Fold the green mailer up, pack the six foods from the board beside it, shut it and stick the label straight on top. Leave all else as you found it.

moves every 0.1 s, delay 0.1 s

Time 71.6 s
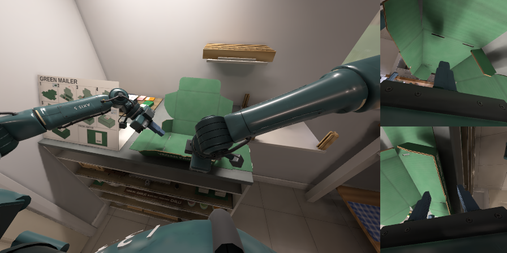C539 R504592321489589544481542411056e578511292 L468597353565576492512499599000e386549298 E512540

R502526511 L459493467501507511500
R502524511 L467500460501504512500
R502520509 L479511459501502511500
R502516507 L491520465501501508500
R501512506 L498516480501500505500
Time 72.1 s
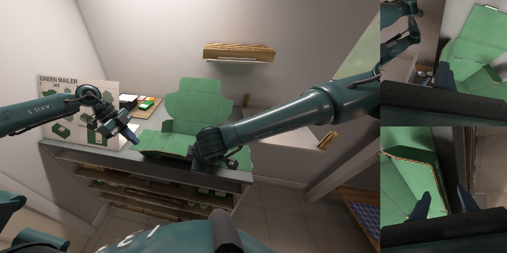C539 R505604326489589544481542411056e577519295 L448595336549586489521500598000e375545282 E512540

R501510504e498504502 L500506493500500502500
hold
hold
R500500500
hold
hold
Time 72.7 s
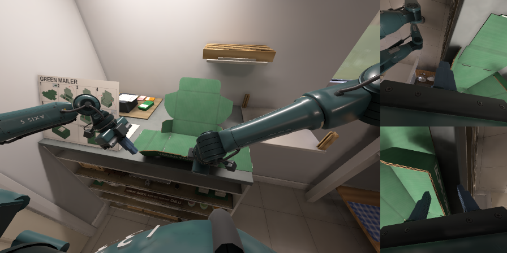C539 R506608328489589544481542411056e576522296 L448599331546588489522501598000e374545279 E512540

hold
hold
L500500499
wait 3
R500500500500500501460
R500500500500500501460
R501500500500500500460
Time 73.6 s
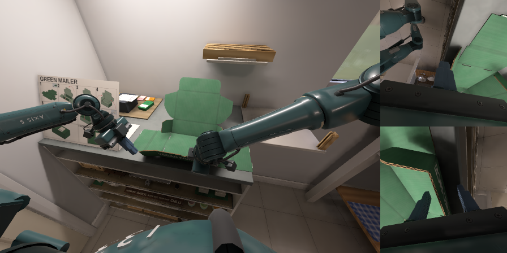C539 R506608328489589544481542411055e577522296 L448599330546588489521501598000e374545279 E512540

R500500500500500500460
R500500500500500500463
hold
hold
hold
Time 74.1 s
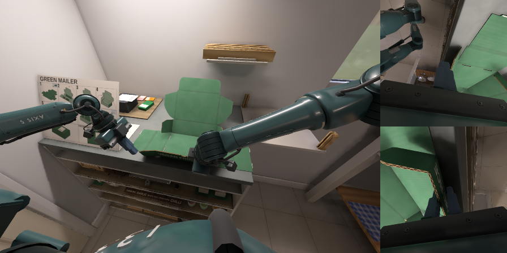C539 R506608328488589544481542411010e577522296 L448599330546588489521501598000e374545279 E512540

hold
hold
L502505499
L507514498
L511522497
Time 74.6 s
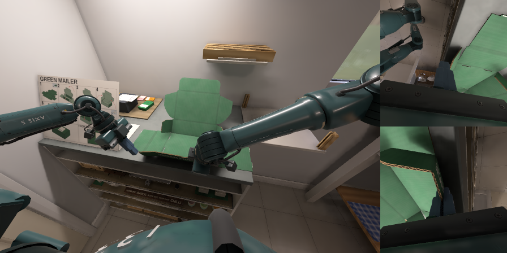C539 R506608328488589544480542411002e577522296 L448601330546588489521501598000e374545279 E512540

L512523496
L511518505500500497500e505502510
L509508522499500493500
L510497534498500489500
L514489535497499487500
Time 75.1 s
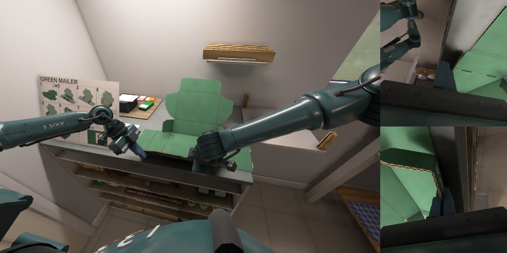C539 R506608328490589545479542412002e577522296 L454609335552585488522500598000e376547285 E512540

L521488529497499486500
L529490521497500485500
L532493512498500488500
L530499505
L526504500501499502500
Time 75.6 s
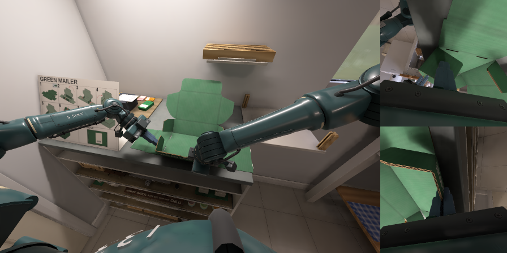C539 R506608328489589545479542412002e577522296 L467604346569570484522500598000e384552294 E512540

L522508496502499508500
L515507496502500509500
L508505496501500506500
L503503498
L501501499500500501500
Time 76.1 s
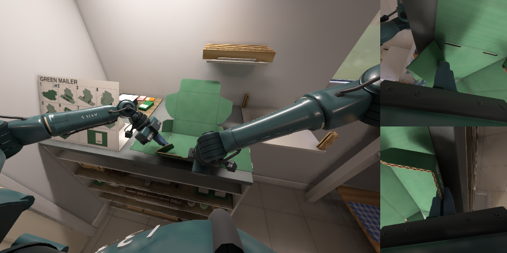C539 R506608328488589545480542411002e577522296 L476607345562578486521500598000e388552300 E512540

hold
hold
L503488505511507501500
L504477509522513503500
R503500498 L500475508526516503500e494485496
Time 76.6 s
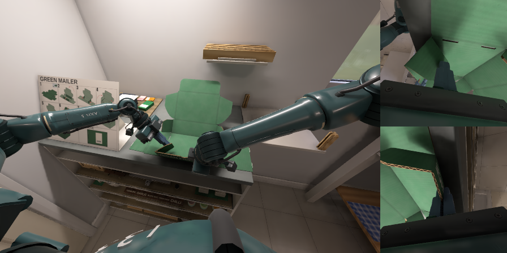C539 R506608328488589545480542411002e577522296 L477604346560580491528490596000e389551300 E512540

R505500497 L493481505526516503500
R509500495 L485488502525516503500
R512500493 L480492499525516503500
R513500493 L477495497525516504500
R512500493 L477496496526516504500
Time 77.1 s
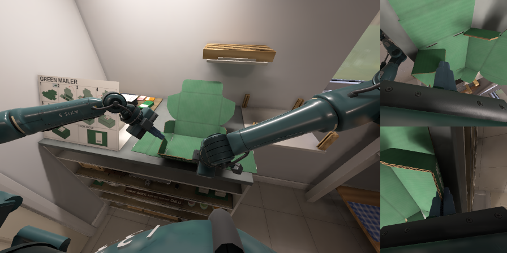C539 R510608325488589545481542411002e581521295 L470596347555582513555452568000e382546294 E512540

R509500494 L476496496525517503500
R507500496 L474496496525516503500
L469498498525515505500
L463501502524514506500
L455506508518508508500
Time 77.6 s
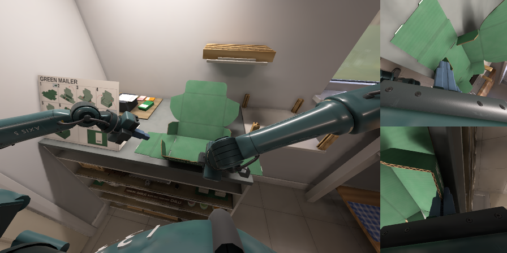C539 R513608323488589545481542411002e585521293 L455594346556575535573435521000e372544276 E512540

L449511513512502509500
L447513515508499509500
L450513515507498508500
L468509509504498505500
L489503503
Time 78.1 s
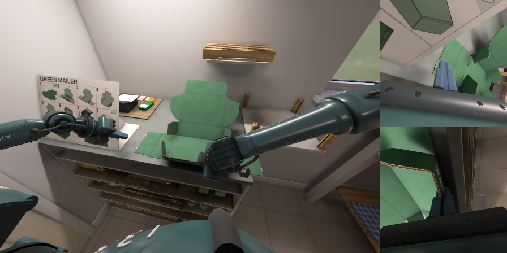C539 R513608323488589545481542411002e585521293 L429600353547574548582444507000e368541262 E512540

hold
hold
L500500500
R501500500500500500500 L501501500
R502497499501500505500 L503503502
R504493499502500511500 L506506502500499500500
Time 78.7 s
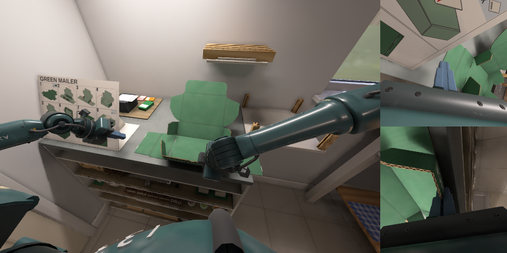C539 R513608323488589545481542411002e585521293 L428600353546574549583444507000e368541262 E512540

R504491499503500514500e531505486 L509507501
R504492499503500513500 L511508499501501500500
R502495499502500508500 L515507497502503500500
L521504496502504499500
R500500500 L524501496503504499500
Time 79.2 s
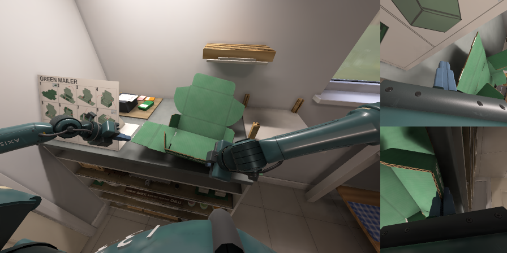C539 R515604323471583548473541413002e597524287 L433604353546574549583444505000e369542265 E512540

R500501500499500500500 L523499498503504500500
R498504500498500495500 L518498501502503500500
R496507501498500490500 L511498504501502499500
R494508501498500487500 L507500504501501499500
R495508501498499487500 L507499504501502500500
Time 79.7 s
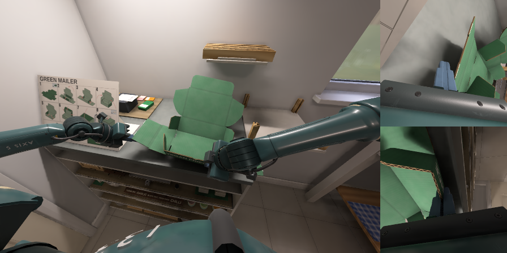C539 R515605323478586547475541412002e592522290 L443604353550571549582443498000e370544269 E512540

R497505500498499492500 L511492506498504501500
L515484509495507500500
L519481510493509500500e509501524
L520481510493510500500e512498528
L521483507492511501500
